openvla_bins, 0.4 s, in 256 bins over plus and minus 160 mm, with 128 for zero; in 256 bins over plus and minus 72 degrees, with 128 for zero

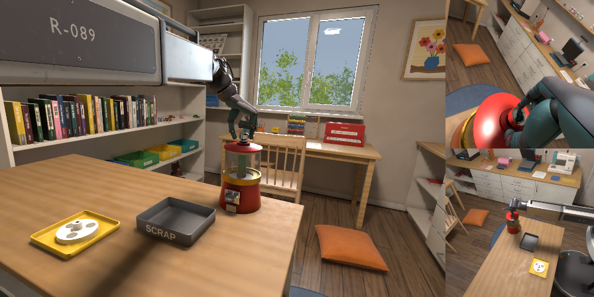R 68 -43 752, -5 97 25, 99 2 12, 21, tips 15 20 122, 15 75 123, 6 36 84, -9 31 77, -18 32 68. Base. Camera 380, 4 -97 -24

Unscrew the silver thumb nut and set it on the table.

129 127 129 125 204 147 28 128 133 128 128 120 128 128 129 130 128 128 128 128 128 128 128 128 128
